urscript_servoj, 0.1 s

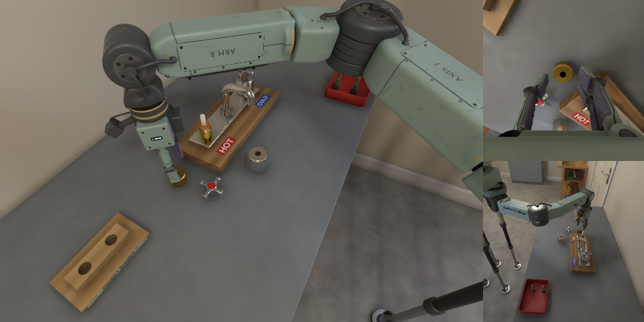R joints 33 99 -89 86 -81 92 3, 785 106 820, 0 0 -100, 77 -63 0, 54. Torso joints 573. Base. Camera 445 286 1243, 40 -50 -77, -80 -60 -3
servoj([0.5688, 1.7266, -1.5467, 1.5007, -1.4158, 1.6110, 0.0524])
rq_move(140)
set_torso([0.573])
set_base([0.000, 0.000, 0.0000])

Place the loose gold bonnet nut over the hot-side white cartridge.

servoj([0.5695, 1.7248, -1.5480, 1.5031, -1.4187, 1.6076, 0.0432])
set_base([0.000, 0.000, -0.0002])
